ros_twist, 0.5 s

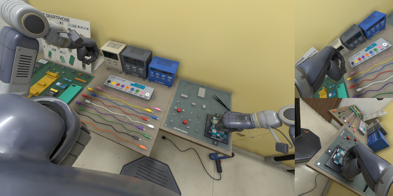R 402 -226 19, -1 6 -100, -6 100 6, 0, tips 16 41 106, 19 50 107, 6 44 64, -10 42 57, -22 42 52. L 391 393 236, 0 0 -100, -100 0 0, 0, tips 15 -42 104, 19 -51 106, 7 -44 63, -10 -43 56, -22 -41 51. Base. Camera 98 27 566, 52 21 -83, 37 -93 0

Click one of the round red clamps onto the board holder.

right_twist: {linear: {x: 0.014, y: 0.028, z: 0.049}, angular: {x: 0.00, y: 0.00, z: 0.00}}
right_gripper: {position: 0.000}
right_thumb: {thumb_x: -0.003, thumb_y: -0.009, thumb_z: 0.009}
right_index: {index_x: -0.003, index_y: 0.008, index_z: 0.008}
right_middle: {middle_x: 0.000, middle_y: 0.000, middle_z: 0.000}
right_ring: {ring_x: -0.001, ring_y: 0.001, ring_z: 0.001}
right_little: {little_x: 0.000, little_y: 0.000, little_z: 0.000}
left_twist: {linear: {x: -0.001, y: 0.000, z: 0.000}, angular: {x: 0.00, y: 0.00, z: 0.00}}
left_gripper: {position: 0.000}
left_thumb: {thumb_x: -0.004, thumb_y: 0.027, thumb_z: 0.014}
left_index: {index_x: -0.006, index_y: -0.023, index_z: 0.016}
left_middle: {middle_x: 0.000, middle_y: 0.000, middle_z: 0.004}
left_ring: {ring_x: -0.001, ring_y: 0.001, ring_z: 0.004}
left_little: {little_x: 0.000, little_y: 0.001, little_z: 0.004}
cmd_vel: {linear: {x: 0.000, y: 0.000}, angular: {z: 0.000}}
